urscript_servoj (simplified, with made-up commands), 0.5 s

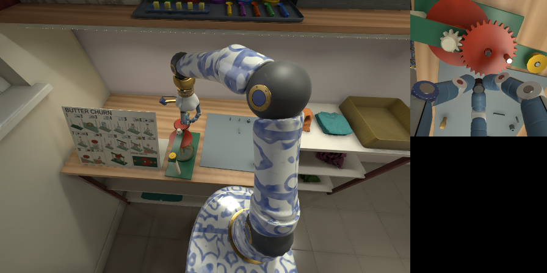R joints -12 26 28 91 -12 67 62, 460 258 225, -1 0 -100, 94 -34 -1, 11, tips 0 -14 146, 12 7 146, -11 7 146. Torso joints 522. Base. Camera 13 157 736, 58 4 -81, 7 -100 0
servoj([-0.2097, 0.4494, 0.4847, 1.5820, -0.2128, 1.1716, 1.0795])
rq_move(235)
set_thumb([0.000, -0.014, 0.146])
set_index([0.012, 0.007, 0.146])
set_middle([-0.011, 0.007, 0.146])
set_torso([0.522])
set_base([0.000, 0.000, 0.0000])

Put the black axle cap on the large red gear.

servoj([-0.2506, 0.4756, 0.4882, 1.5317, -0.2242, 1.1866, 1.1014])
rq_move(255)
set_thumb([0.000, -0.009, 0.144])
set_index([0.007, 0.004, 0.143])
set_middle([-0.005, 0.003, 0.143])
set_base([0.000, 0.000, -0.0001])
